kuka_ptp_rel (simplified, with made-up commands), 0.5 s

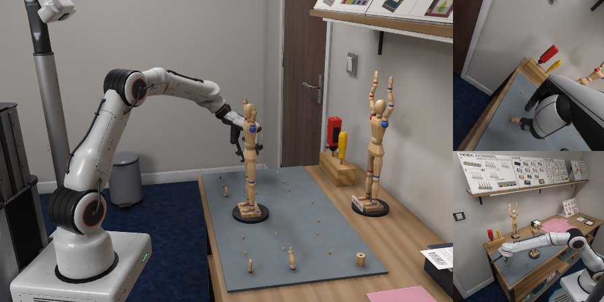R joints -67 32 77 -62 68 54, 445 600 93, 8 -11 -99, 97 22 6, 8, tips 21 46 177, 22 87 178, 9 62 106, -14 57 94, -30 55 85. Torso joints 383. Camera 626 -925 697, -16 92 -35, 99 16 -3

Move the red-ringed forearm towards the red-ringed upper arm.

PTP_REL {A1 0.07, A2 1.02, A3 1.96, A4 -0.34, A5 -3.01, A6 2.99}
GRIP(7.2)
